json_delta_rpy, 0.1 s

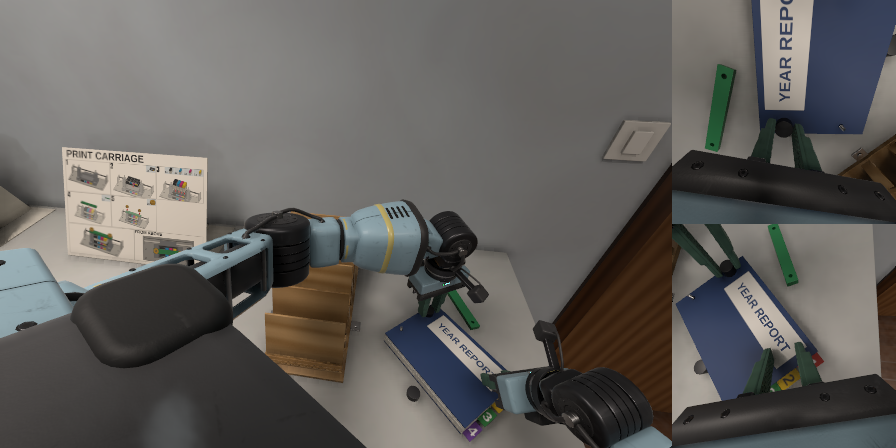R 516 -3 47, 36 41 -83, 74 -67 -1, 30. L 576 163 49, -1 -1 -100, -87 50 0, 24. Base. Head 40 38. Camera 121 55 620, 60 50 -62, 64 -77 0

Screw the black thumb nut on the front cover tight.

{"left": {"position": {"x": 0.3, "y": -0.3, "z": 0.0}, "rotation": {"roll": -0.2, "pitch": -0.2, "yaw": -11.4}, "grip": 0.00}}
